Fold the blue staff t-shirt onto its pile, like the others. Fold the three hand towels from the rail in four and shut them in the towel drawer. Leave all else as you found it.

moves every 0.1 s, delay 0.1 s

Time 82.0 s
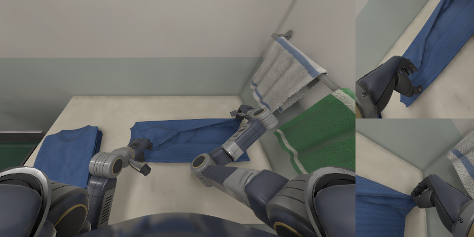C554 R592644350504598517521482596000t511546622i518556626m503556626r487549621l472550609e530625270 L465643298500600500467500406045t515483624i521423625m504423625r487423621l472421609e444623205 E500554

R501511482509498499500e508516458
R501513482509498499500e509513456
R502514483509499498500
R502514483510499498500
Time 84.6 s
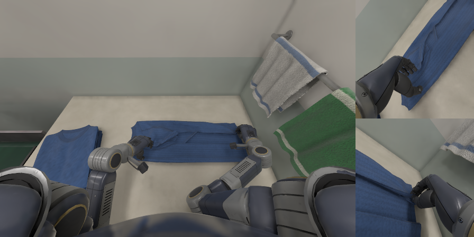C554 R593658336506592540516460590000t513542623i521556625m504557625r488555621l472557609e526628249 L465642302500600500456500410047t515484624i521422625m504423626r487421621l472420609e446629215 E500554

R501497501496500501500t501488501i500510500m500508500r500509500l500508500 L500497518500515500500i500499500
R500497501496500501500t500495500r500505500e511505496 L500496517500515500500t500502500i500498500m500498500r500498500
R500497500496500500500t500495500i499510500m501509499r500507500l501507500e512505496 L500497517500515500500i500499500
R500496500495500500500t500497500i499508500m501507499e511504498 L500497517500515500500t500502500i500498500m500498500l500498500
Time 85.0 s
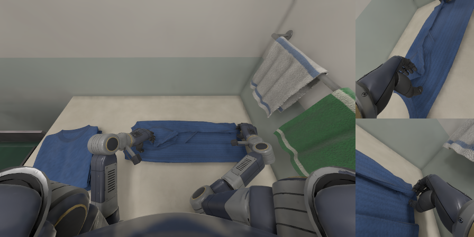C554 R593657336506594533516466593022t515529624i521566625m504566625r487565621l472567609e530630248 L465640310500600500437500422051t515486624i521420625m504420626r487420621l472418609e450634232 E500554

R500495499495500501500t500495500i499509500m500508500r500506500l500505500 L500498517500515500500i500499500
R500493498495501501500t500494500i500507500m500507500r500505500l500505500 L500498518500515500500i500498500r500498500
R500491497495501501500t500494500i500507500m500506500r500505500l500506500 L500499517500515500500i500499500m500499500
R500491497494501501500t500493500i500507499m500506499r500506500l500506500 L499499517500515500500t500501500l500499500
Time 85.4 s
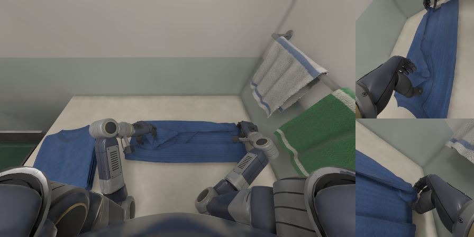C554 R593654336505596526517474595039t515523624i521576625m504576625r487572621l472573609e535631247 L465640319500600500421500439054t515487624i521419625m504419626r487418621l472416609e453634248 E500554

R500491497494502502500i500506500m500505500r500505500l500505500 L499499517500515500500
R499492497494502502500t500494500i499506500m500506500r500506500l500506500 L501499517501515500500t500501500i500499500m500499500
R494492501495503501500t500495500r500505500e516503498 L501500517501515500500
R489491505495505501500t500494500i499505500m501505500r500506500l500506500e499499511 L501500517500515500500t500501500m500499500r500499500l501499500
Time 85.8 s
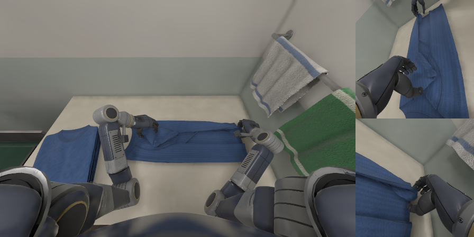C554 R593651334503599516520483597053t515516624i521584625m504584625r487579621l472581609e544634245 L465640327500600500409500460055t515488624i521418625m504418625r487417621l472415609e454632261 E500554

R486489508495506502500t500495500i500504500m501504500e485496522 L501501517500515500500
R486489509495506501500t500494500i500505500m501505500r500505500l500505500 L501501517500515500500t500501500i500499500m500499500
R486489509495506501500t500495500i500504500m500504500r500505500l501502500 L502502517500515500500e495491524
R487489509495506501500t500495500i500505500m500505500r500505500l501502500 L503502516500515500500t500501500r500499500e489491522
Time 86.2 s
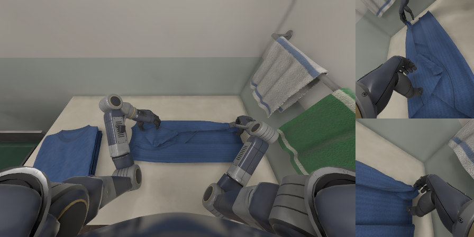C554 R587647338502600508529491595066t515509624i521590625m504590625r487585621l472588609e536631255 L466640334500600500402500482057t515489624i521417625m504417625r487417621l473414609e453628273 E500554

R488493509497506501500t500496500i500504500r500504500l500502499 L503502516501515500500e487491521
R488498510498505501500t500495500i500505500m501504500r500505500l500505498 L503502516501514500500i500499500m500499500l500499500e489489521
R487501510499505501500t500495500m501504500r500504500l500505498 L503503516500514500500e491488521
R487501510499506501500t500495500i500504500m501504500r500505500 L503503516500515500500
